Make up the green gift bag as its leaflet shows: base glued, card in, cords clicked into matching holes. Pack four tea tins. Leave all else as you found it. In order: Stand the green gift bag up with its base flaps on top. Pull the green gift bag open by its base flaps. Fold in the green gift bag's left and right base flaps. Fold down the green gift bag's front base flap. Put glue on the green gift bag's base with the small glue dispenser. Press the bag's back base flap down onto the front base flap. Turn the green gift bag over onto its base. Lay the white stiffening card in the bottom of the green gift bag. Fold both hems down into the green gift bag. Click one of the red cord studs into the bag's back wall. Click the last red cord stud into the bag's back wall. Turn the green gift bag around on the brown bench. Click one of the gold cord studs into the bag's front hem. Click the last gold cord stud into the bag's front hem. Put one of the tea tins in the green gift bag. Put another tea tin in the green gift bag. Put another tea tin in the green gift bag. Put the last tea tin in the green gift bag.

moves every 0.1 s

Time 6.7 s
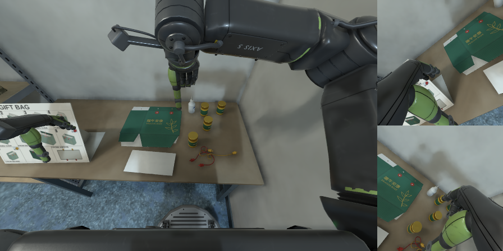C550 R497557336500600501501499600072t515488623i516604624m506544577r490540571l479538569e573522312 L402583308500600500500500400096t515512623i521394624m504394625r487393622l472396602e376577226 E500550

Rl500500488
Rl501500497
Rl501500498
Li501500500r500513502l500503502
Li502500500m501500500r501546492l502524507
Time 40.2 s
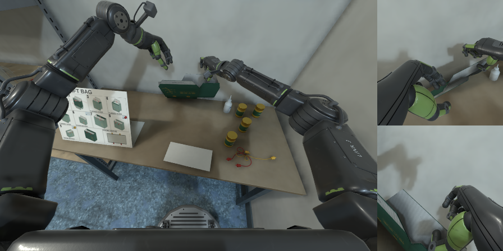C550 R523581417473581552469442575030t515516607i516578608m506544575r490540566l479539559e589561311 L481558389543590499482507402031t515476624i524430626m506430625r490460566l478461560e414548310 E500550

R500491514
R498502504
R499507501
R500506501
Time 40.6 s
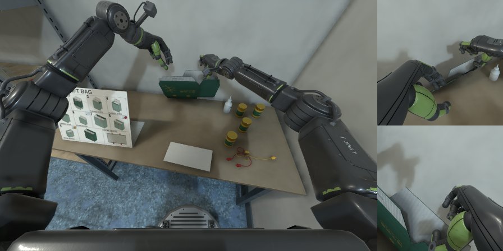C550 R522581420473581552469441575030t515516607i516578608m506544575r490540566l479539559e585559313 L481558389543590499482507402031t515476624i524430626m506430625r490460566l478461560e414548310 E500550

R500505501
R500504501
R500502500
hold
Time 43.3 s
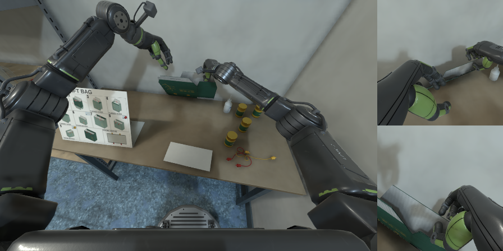C550 R524586418476582552498447585006t517530607i519557608m506544575r490540566l479539559e584568312 L481558389543590499482507402031t515476624i524430626m506430625r490460566l478461560e414548310 E500550

R501500497499505503500t500499500i500495500
R501500497499503501500i500495499
Rt500505497i500497497m500500499r500500499
Rt501513495i502491494m500500497r500500497l500500498
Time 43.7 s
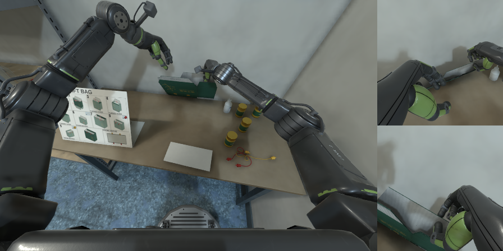C550 R525586418477583551504448585003t517530606i519552607m506544574r490540566l479539559e583569312 L481558389543590499482507402031t515476624i524430626m506430625r490460566l478461560e414548310 E500550

Rt502519491i503487491l500500497
Rt502518490i503488492m500500497r500500497l501500497
Rt502518490i503488492m500500497r500500497l501501497
Rt502518490i503487492m500500497r500500497
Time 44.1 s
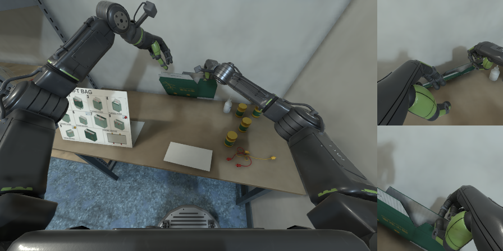C550 R525586418477583551504448585000t518536606i520549605m506544570r490540562l479539556e583569312 L481558389543590499482507402031t515476624i524430626m506430625r490460566l478461560e414548310 E500550

Rm500500497r500500497l500500498
R500499499t502518489m500500497r500500497l500500498
R500494495m500500497l500500498
R499487490500500500500
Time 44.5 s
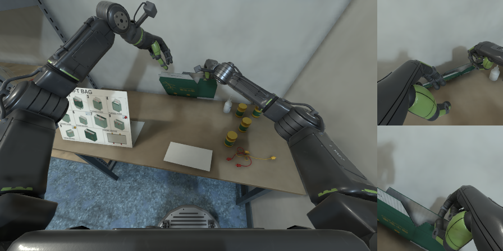C550 R525585417477583551504448585000t517536607i520549606m506544567r491540559l479540553e584569312 L481558389543590499482507402031t515476624i524430626m506430625r490460566l478461560e414548310 E500550

R502484486498501501500i503487490m500500497r499501498l500501498e509490499
R506486484495502501500e510488499
R509486481493502501500
R510486478492503501500m500501498r500501499l500501499
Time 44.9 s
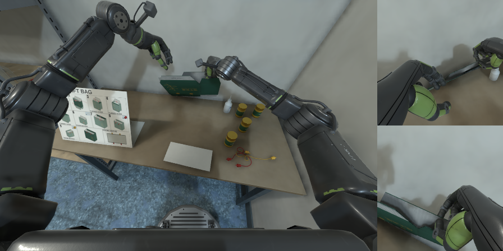C550 R527579410477586546507454588000t517536607i520549606m506544564r490541557l479541551e589565311 L481558389543590499482507402031t515476624i524430626m506430625r490460566l478461560e414548310 E500550

R511485476491504501500
R512487474490504501500
R513489473489504501500r500502499
R513492472489504502500
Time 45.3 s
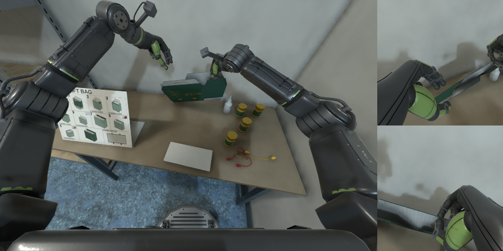C550 R532575399478591535514467593000t517536607i520549606m506545562r490542556l478542551e594561309 L481558389543590499482507402031t515476624i524430626m506430625r490460566l478461560e414548310 E500550

R513494472489504502500
R512497473489504501500
R511499476490504501500e508494496
R511501478491504501500e508494496
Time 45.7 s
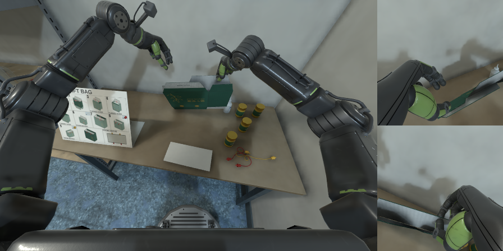C550 R537574387477595522521482596000t517536607i520549606m506545562r490543556l478542551e599559306 L481558389543590499482507402031t515476624i524430626m506430625r490460566l478461560e414548310 E500550

R509502481492503501500
R507502485494502501500t503516490i503488491
R503500491497501500500t502514491i502489492
R501500496t502509494i502493495
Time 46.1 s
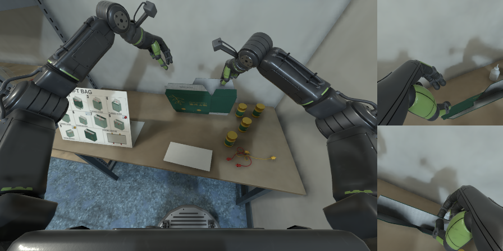C550 R540575381477596515524491597000t517536607i520549606m506545562r490543556l478542551e602558304 L481558389543590499482507402031t515476624i524430626m506430625r490460566l478461560e414548310 E500550

R500499498499500500500t502507496i501495497
R500499499
hold
hold
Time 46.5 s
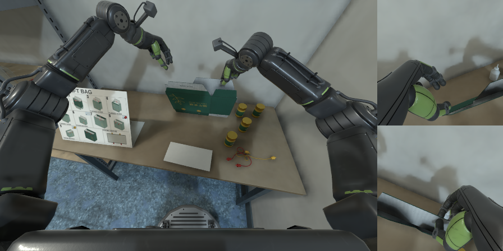C550 R540575381477596514524492597000t518536606i520549606m506545562r490543556l478542551e602558304 L481558389543590499482507402031t515476624i524430626m506430625r490460566l478461560e414548310 E500550

hold
Rt501510495i501493496
R499499500
hold
hold
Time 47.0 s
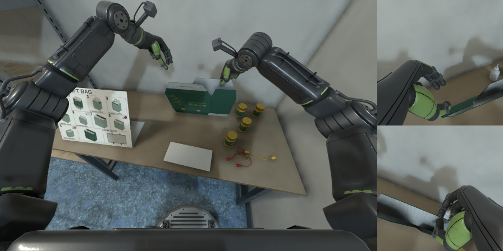C550 R540575381477596514524492597000t518537607i521549606m506545562r490543556l478542551e602558305 L481558389543590499482507402031t515476624i524430626m506430625r490460566l478461560e414548310 E500550

hold
R500498499500500501500
R500497499
R500496499501500502500
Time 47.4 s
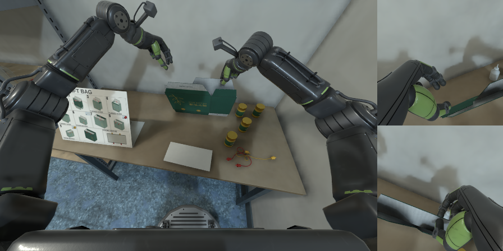C550 R540575381476596514524492597000t517537607i521549606m506545562r490543556l478542551e602558305 L481558389543590499482507402031t515476624i524430626m506430625r490460566l478461560e414548310 E500550

R500496499501500502500
R501497498500500502500
R500497498
R500497499500500501500
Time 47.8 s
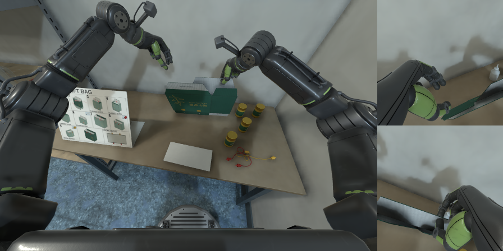C550 R540574381473595515524492597000t517537606i521549606m506545562r490543556l478542551e603559304 L481558389543590499482507402031t515476624i524430626m506430625r490460566l478461560e414548310 E500550

R500497499501500501500
R500497499501500501500
R499498498500500501500
Rt502508496i501492495
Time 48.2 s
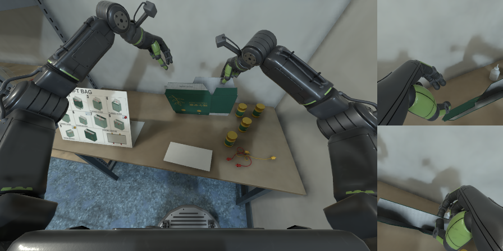C550 R540573381472595515525492597000t517537606i520549606m506545562r490543556l478542551e603559304 L481558389543590499482507402031t515476624i524430626m506430625r490460566l478461560e414548310 E500550

hold
R500499499
hold
hold
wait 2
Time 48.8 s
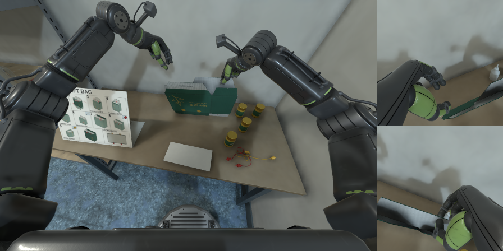C550 R540573381472595515525492597000t517537607i520549607m506545562r490543556l478542551e603559304 L481558389543590499482507402031t515476624i524430626m506430625r490460566l478461560e414548310 E500550

L501512486508499499500
L502525474516499497500
L501530471516499496500
L501528477513499497500
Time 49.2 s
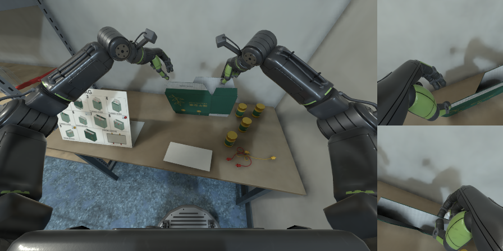C550 R540573381472595515525492597000t517537607i520549607m506545562r490543556l478542551e603559304 L482567382545588515485525404031t515476624i524430626m506430625r490460566l478461560e403558303 E500550

L503525490507500498500
L504520501502501499500
R501499500 L503511503
hold
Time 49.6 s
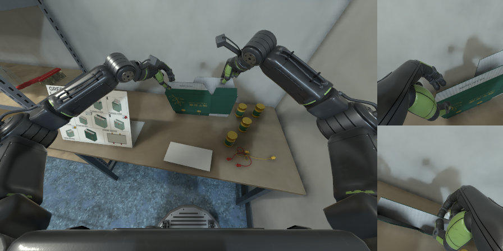C550 R540573381472595515525492597000t517537607i520549607m506545562r490543556l478542551e603559304 L483576381547586521485531406031t515476624i524430626m506430625r490460566l478461560e400564300 E500550

hold
L499498498
hold
hold
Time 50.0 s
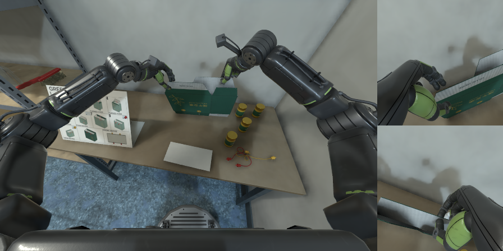C550 R540573381472595515525492597000t517537607i520549607m506545562r490543556l478542551e603559304 L483576381547586521485531406031t515476624i524430626m506430625r490460566l478461560e400564300 E500550

L500499500
hold
hold
hold
Lt500495500i500506500m500505500
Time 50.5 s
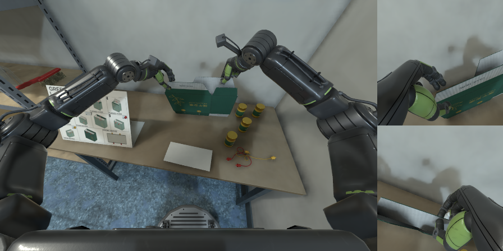C550 R540573381472595515525492597000t517537607i520549607m506545562r490543556l478542551e603559304 L483576381547586521485531406031t515476624i524430626m506430625r490460566l478461560e400564300 E500550

hold
Lt500495500i500506500m500505500
Lt500495500i500506500m500505500
Lt500496500i500506500m500505500
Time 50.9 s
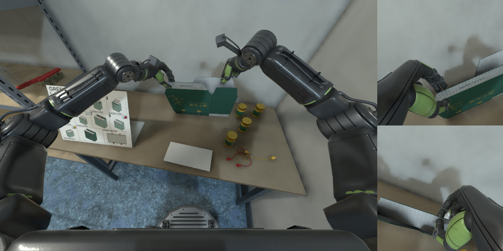C550 R540573381472595515525492597000t517537607i520549607m506545562r490543556l478542551e603559304 L483576381546586521485531406017t515470624i524438626m506437625r490460566l478461560e400564300 E500550

Lt500496500i500506500m500505500
Lt500495500i500507500m500505500
Lt500495500i500507500m500505500
Lt500495500i500507499m500506500
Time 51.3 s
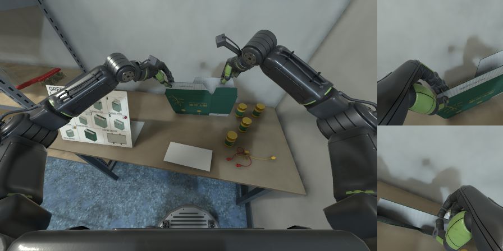C550 R540573381472595515525492597000t517537607i520549607m506545562r490543556l478542551e603559304 L483576381546586521485531406005t515464625i524446626m506443626r490460566l478461560e400564300 E500550

Rt503508496i502491493 Lt500495500m500506500
Lt500495500m500506500
Lt500494498i499504499m500503499l501500499
Lt502482492i497510496m499507495r500500497l501500497
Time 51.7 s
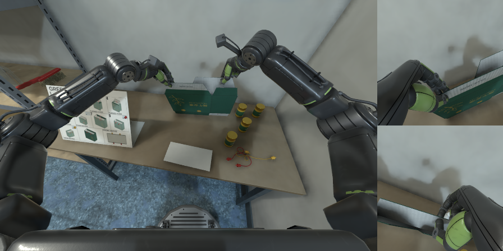C550 R540573381472595515525492597000t517536607i520549607m506545562r490543556l478542551e603559304 L483576381546586521485531406000t515462625i525448626m507448626r490460566l479461560e400564300 E500550

Lt503471486i495516493m498512492
Lt504469484i495517492m498513492r500500497
Lt504469484i494518492m500513492r500500497l501500497
Lr500500497
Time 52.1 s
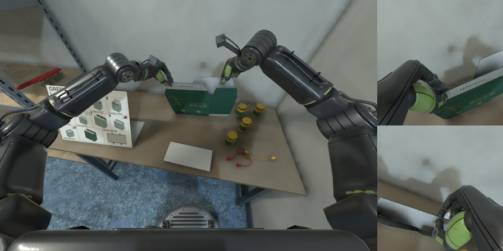C550 R540573381472595515525492597000t518536607i520549607m506545562r490543556l478542551e603559304 L483576381547586521485531406000t515460624i523449626m507449624r490460562l479461556e400564300 E500550

Lr500500497
Lr500500497l500500498
hold
Lm499512493r500499497l500500498
L501499498
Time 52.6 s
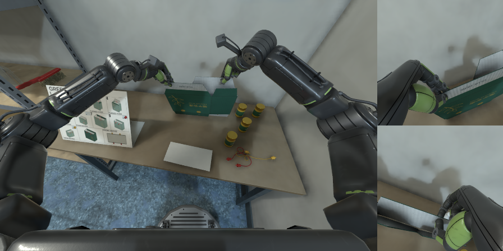C550 R540573381472595515525492597000t518536607i520549607m506545562r490543556l478542551e603559304 L483576381547586521485531406000t515460624i525450626m506449624r491460559l479461553e400564300 E500550

hold
Li494517491r499499499l500499499
hold
hold
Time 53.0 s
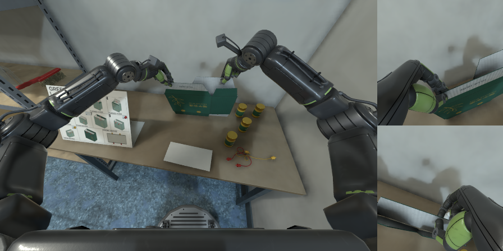C550 R540573381472595515525492597000t518536607i520549607m506545562r490543556l478542551e603559304 L483576381547586521485531406000t515460624i523450625m507449624r490459557l479460552e400564300 E500550

R499499497500500499500 L500495499497500501500r500499499l500499499
R499499495 L500491498494500502500
R499499494500499498500 L500488498493500502500
R500498494500499498500 L500487498492500501500
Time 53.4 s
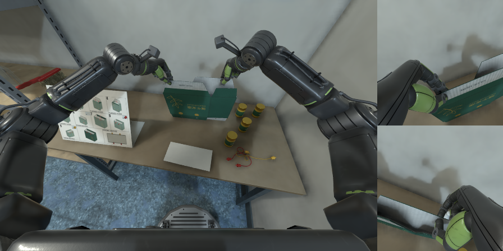C550 R540573380474595515524491597000t518536607i520549607m506545562r490543556l478542551e603558304 L483572380545588513485522404000t515460624i523449625m507449624r490458556l478459551e402561302 E500550

R500495496500500498500 L500488498492500501500
R499493498500500498500 L501490498492500502500
R499495502500499498500 L501493497492500502500
R499498505 L501497494493500501500
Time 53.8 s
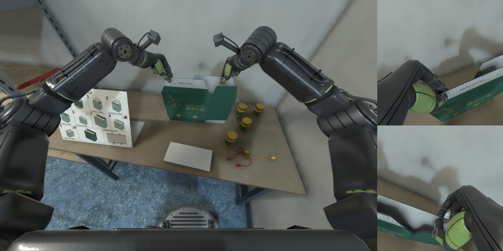C550 R540572380476596514523491597000t518536607i520549607m506545562r490543556l478542551e602557305 L483569379543590502484510402000t515460624i523449626m507449624r490458556l478459551e405557305 E500550

R498500509500500499500t501508497 L502498492496501501500e501494501
R497499511t501509496i502490492 L504498491
R496498512t502511495i503489491 L505498491
R495499512t503513494i503487490 L506499491i496519491m498510495r500499500l500499500
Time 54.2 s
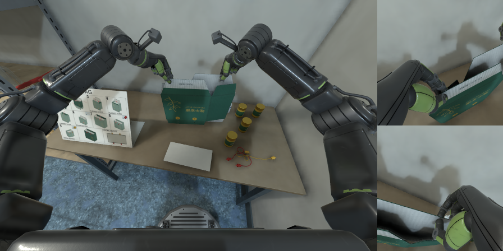C550 R540572386477596514523491597000t517536607i520549607m506545562r490543556l478542551e599556306 L484569376542591500484507402000t515460624i523449626m507450624r490458556l478459551e405555305 E500550

R493500512t503515492i503486488 L507500491
R492500511t504517491i504485487 L508501492
R492500511t503518490i504483485 L509500493
R492500511501501500500 L509500493
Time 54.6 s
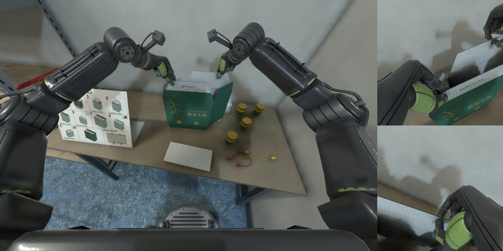C550 R537572391477596514523491597000t517537607i520549607m506545562r490543556l478542551e595556309 L487570373542591500484507402000t515460624i523449626m504450624r490457556l478458551e405555305 E500550

R492500510 L509500494500501499500
R492500509500501500500 L510500494
R491500508 L511499495
R491500508 L511500496
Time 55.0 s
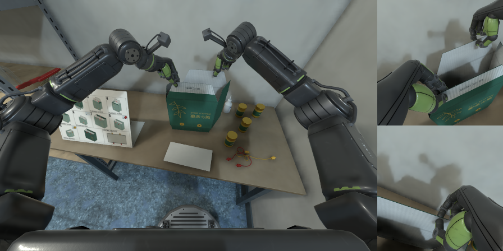C550 R533573396477596514524492597000t517537607i520549607m506545562r490543556l478542551e589555312 L491570371543590499483507402000t515460624i523449626m504450624r490457556l478458551e407556306 E500550

R490499507 L510500498
R490499505t504516491i504484486 L511499498
R490499503t504517490 L511498497
R489499502t503513494i503487489e489496504 L511499496
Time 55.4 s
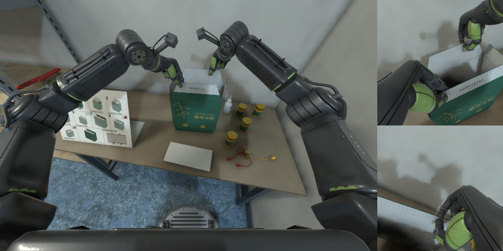C550 R529573398477596514524491597000t517537607i520549607m506545562r490543556l478542551e584555313 L495570370543590499483507402000t515460624i523449626m504450624r490457556l478458551e410556307 E500550

R489498501499501500500t502508496i502490492e488494504 L511499496502501500500
R489498501498500500500t502508497 L511499496503501500500t504470485i495520490m501509495
R489499501497500501500 L511500496503500499500
R489499500497500501500 L511499496504500499500
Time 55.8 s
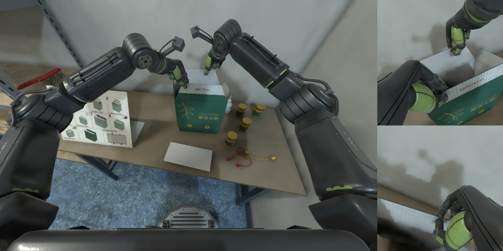C550 R524573399476596511524495597000t517536607i520549607m506545562r490543556l478542551e579553315 L500571369543590502483511402000t516460624i524449626m507450624r490457556l478458551e412556308 E500550

R490499499496500501500 L511499497505501499500
R490499498496500501500 L511499498505501499500
R491499498496500501500 L510499499504500499500
R491499497496500501500 L510499500504500499500
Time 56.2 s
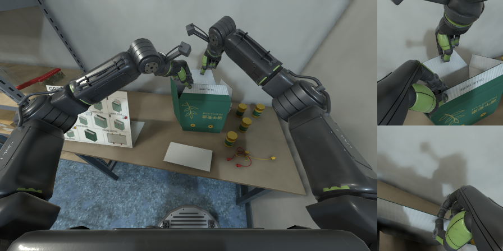C550 R519573399474597504524502597000t517536607i520549607m506545562r490543556l478542551e574552316 L505571370544589508483518403000t516460624i524449626m507450624r490457556l478458551e414557309 E500550

R491499496496501501500 L510499501505500499500
R491499495496500501500 L509499501505500499500
R492499494497500501500 L508499502504500499500
R492499493498500501500 L508500504503501500500
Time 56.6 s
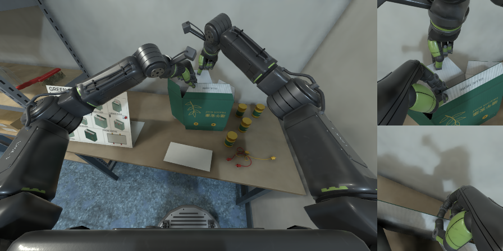C550 R516573397473596499524507597000t517536608i520549607m506545562r490543556l478542551e570551317 L509571371545588514483524404000t516460624i524448626m507451624r490457556l478458551e416559310 E500550

hold
Rt503511495i502489491 Lt502470484m498507496
R504499501501500499500t504513494i503488490 L497498496499500500500
R508499504503500499500t504515492i503487488 L493498493497500500500
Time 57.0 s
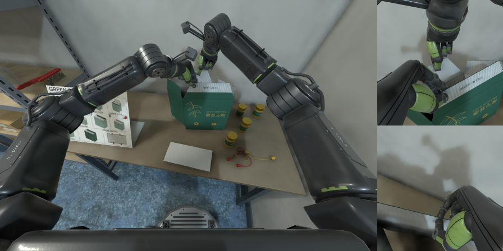C550 R516573397473596500524507597000t517536608i520549607m506545562r490543556l478542551e570551317 L508571371545588513483523404000t516459624i524448626m506450624r490457556l478458551e416559310 E500550

R511498504504501499500t504516491i504485487 L490498494496500500500e494494498
R512499502505501499500t504515492i504486488 L489498496495500501500
R512498501506500499500t503510495i503490491 L488498497495500501500t502471485i494521489
R513498501505500499500t502508496i502491493 L488498498495501501500
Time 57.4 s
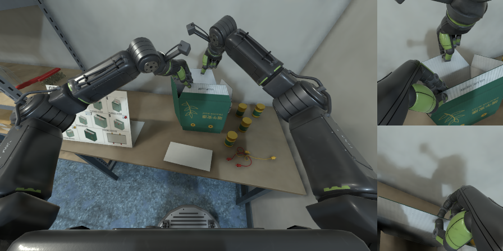C550 R521573399475596507525499597000t517536608i520549607m506545562r490543556l478542551e575552316 L503570369544590507483516403000t515459623i524449626m505449625r490457556l478458551e413556309 E500550

R513499499505500498500e513502497 L487498500495501501500
R514499498505500498500e515502496 L486498501495500501500
R514498496505500499500e515504496 L487498501495500501500
R513499495e513504496 L488498501496500501500
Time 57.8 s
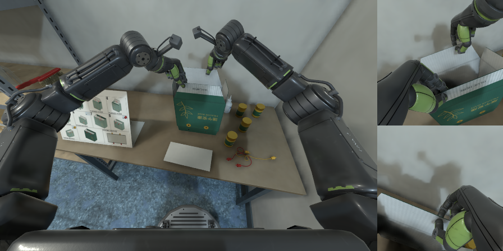C550 R527573399477596514525492597000t518536608i520549607m506545562r490543556l478542551e582553314 L497570370543590500483508402000t515459623i523449626m505449625r490457556l478458551e411555308 E500550

R508499497502500500500e507501498 L493498500
hold
hold
R500501500t502507497i502493494 L500502500t502478490i496516493m500507496
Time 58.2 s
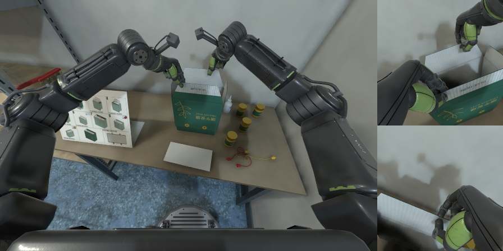C550 R528573399477596515525491596000t518536608i520549607m506545562r490543556l478542551e584554314 L496570370542591499483507402000t515459623i523449626m506449625r490457556l478458551e410555308 E500550

R500503500t501502499i501498498 L500504501t500492497i499505498m500503499
R500503500t500499500i500501500 Lt500501500i500499500m500499500
R500499499t500497500i500503501 Lt500503500i501497500m500497500
R500494498t500494500i499505501 L501494499t500504500i500495500m500495500
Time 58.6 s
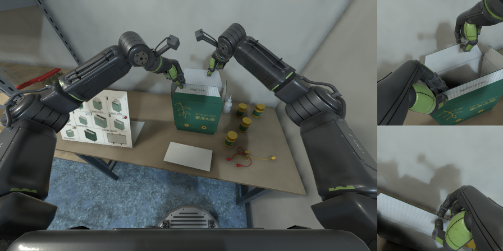C550 R528574399477596515525491596000t518534607i520551607m506545562r490543556l478542551e584554314 L496571371542591499482507402001t515462624i523447626m506447625r490457556l478458551e410555308 E500550

R500488498t499483499i497521500m500499505r500498504l500498504 L501488499t500517500i501479500m500486500r500501502l501502502
R500481499t499490499m500498507l500499503 L500481498i500483499m500484500r500502506l500501503
R500476499t499494500i498514500m500499508r500498507l501498506 L500477498t500510500i500488499r500501504l501502505
R500475499t500501499m500500506r500500504l500500503 L500475499r500501503l500501503
